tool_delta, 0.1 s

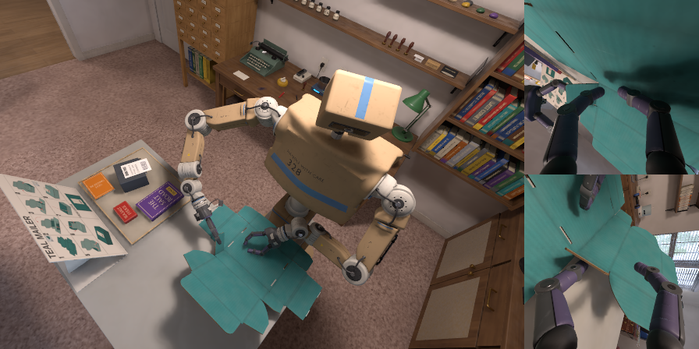R -31 941 363, 54 41 -74, 5 -89 -46, 69, tips 0 -43 146, 0 42 147. L 97 1008 363, -81 56 -18, 52 54 -67, 19, tips 0 17 145, 0 -18 147. Base. Camera 1932, 12 79 59, 99 -15 0

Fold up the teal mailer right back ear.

R515518534504496501491t500505500i500493500 L506508504499502500526t500526505i500500500 B500500500
